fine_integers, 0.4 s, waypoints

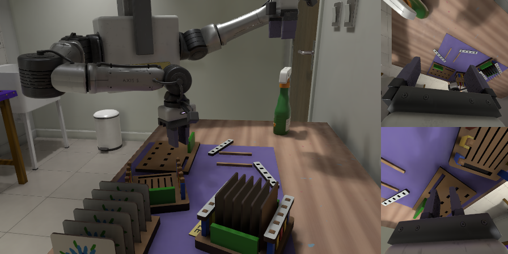R 481 -27 106, 0 0 -100, 20 -98 0, 23. L 450 340 378, 0 0 -100, 95 -31 0, 94. Base. Camera 1218 -311 413, -87 38 -32, 41 91 -3
48053,-2722,10634,31226,3216,5,2311,44991,33962,37833,-25418,-18447,-41,9400,0,0,0

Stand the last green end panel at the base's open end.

41072,2660,10497,31210,-3706,45,2311,44993,33973,37821,-25418,-18447,-46,9400,-13,8,-1
